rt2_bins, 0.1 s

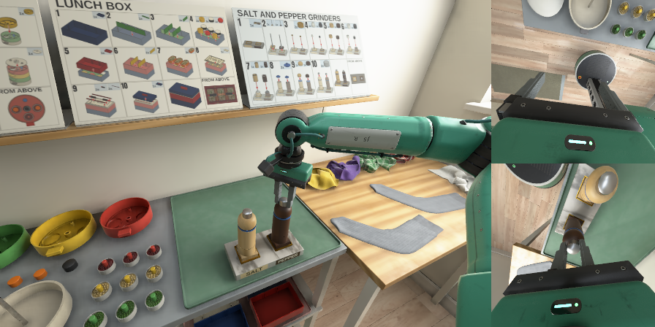R 499 -292 199, -1 0 -100, 82 57 -1, 24. L 335 383 335, 0 0 -100, 0 -100 0, 110. Base. Head -22 30. Camera 137 -33 567, 80 -32 -50, -37 -93 0

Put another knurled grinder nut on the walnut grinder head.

0 128 128 128 127 127 83 255 128 128 128 128 128 128 0 128 128 128 128 128
